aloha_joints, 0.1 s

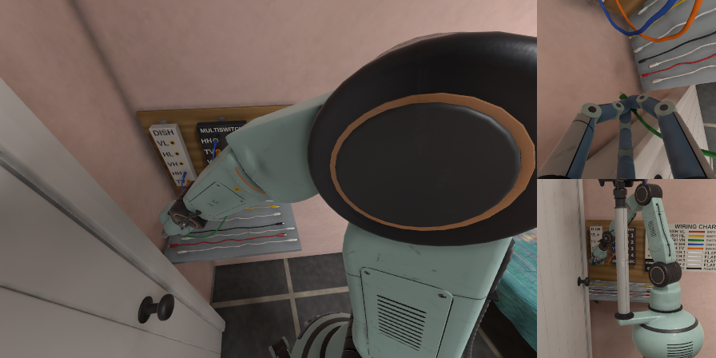R joints -34 9 122 162 -1 31, 445 313 1072, 53 40 -75, -75 -18 -63, 0, tips 0 -2 143, 9 3 145, -9 3 146. Torso joints 288. Base. Head -25 43. Camera 46 175 1544, 66 -31 -69, -42 -91 0
[-0.589, 0.155, 2.136, 2.823, -0.021, 0.546, 0.00, 0.000, -0.002, 0.143, 0.009, 0.003, 0.145, -0.009, 0.003, 0.146, 0.288, 0.000, 0.000, 0.000, -0.434, 0.759]

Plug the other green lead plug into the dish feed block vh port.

[-0.605, 0.155, 2.046, 2.614, -0.130, 0.800, 0.25, 0.000, 0.020, 0.126, -0.024, -0.014, 0.114, 0.026, -0.015, 0.112, 0.288, 0.000, 0.000, 0.000, -0.434, 0.759]
